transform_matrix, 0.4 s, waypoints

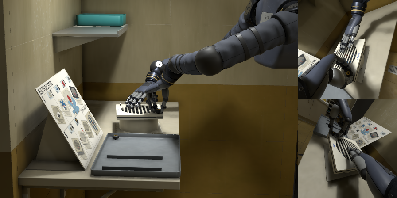R 521 -298 52, 5 20 -98, 61 77 19, 29, tips 56 104 74, 27 143 97, 4 153 102, -18 144 97, -40 123 85. L 490 -132 100, 0 1 -100, -71 70 1, 17, tips 15 -30 124, 24 -62 125, 7 -63 125, -10 -40 59, -21 -40 53. Camera 710 1783 563, -9 -97 -21, -100 9 1
right matrix: -0.790 0.611 0.047 0.521 0.606 0.769 0.201 -0.298 0.087 0.187 -0.979 0.052; gripper: 0.029; thumb: 0.056 0.104 0.074; index: 0.027 0.143 0.097; middle: 0.004 0.153 0.102; ring: -0.018 0.144 0.097; little: -0.040 0.123 0.085
left matrix: -0.702 -0.712 -0.004 0.490 -0.712 0.702 0.008 -0.132 -0.003 0.009 -1.000 0.100; gripper: 0.017; thumb: 0.015 -0.030 0.124; index: 0.024 -0.062 0.125; middle: 0.007 -0.063 0.125; ring: -0.010 -0.040 0.059; little: -0.021 -0.040 0.053

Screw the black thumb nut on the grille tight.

right matrix: -0.786 0.618 0.005 0.518 0.609 0.774 0.172 -0.300 0.102 0.138 -0.985 0.042; gripper: 0.014; middle: 0.002 0.138 0.116; ring: -0.018 0.142 0.100; little: -0.040 0.123 0.086
left matrix: -0.978 -0.211 -0.004 0.491 -0.211 0.977 0.006 -0.133 0.003 0.007 -1.000 0.098; gripper: 0.002; thumb: 0.016 -0.046 0.119; index: 0.023 -0.055 0.123; middle: 0.006 -0.054 0.122; ring: -0.011 -0.042 0.057; little: -0.021 -0.041 0.052
